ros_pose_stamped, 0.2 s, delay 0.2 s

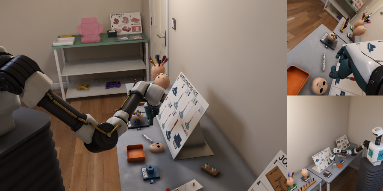R 503 -378 111, 0 0 -100, 82 57 -1, 17, tips 17 24 107, 17 69 108, 6 44 75, -10 40 66, -22 39 60. Base. Camera -492 -878 778, 80 42 -42, 45 -89 -4
pose: {position: {x: 0.5034, y: -0.3778, z: 0.1110}, orientation: {x: -0.463, y: -0.886, z: 0.003, w: 0.001}}
gripper: {position: 0.0174}
thumb: {thumb_x: 0.0170, thumb_y: 0.0241, thumb_z: 0.1066}
index: {index_x: 0.0169, index_y: 0.0693, index_z: 0.1080}
middle: {middle_x: 0.0061, middle_y: 0.0436, middle_z: 0.0748}
ring: {ring_x: -0.0099, ring_y: 0.0404, ring_z: 0.0661}
little: {little_x: -0.0216, little_y: 0.0392, little_z: 0.0596}
base: {forward: 0.0000, left: 0.0000, turn_left: 0.000}

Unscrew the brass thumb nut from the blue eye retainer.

pose: {position: {x: 0.5283, y: -0.3467, z: 0.1096}, orientation: {x: -0.463, y: -0.886, z: -0.004, w: -0.001}}
gripper: {position: 0.0150}
thumb: {thumb_x: 0.0173, thumb_y: 0.0267, thumb_z: 0.1065}
index: {index_x: 0.0176, index_y: 0.0667, index_z: 0.1078}
middle: {middle_x: 0.0063, middle_y: 0.0439, middle_z: 0.0749}
ring: {ring_x: -0.0100, ring_y: 0.0406, ring_z: 0.0654}
little: {little_x: -0.0210, little_y: 0.0391, little_z: 0.0590}
base: {forward: 0.0002, left: 0.0001, turn_left: 0.000}
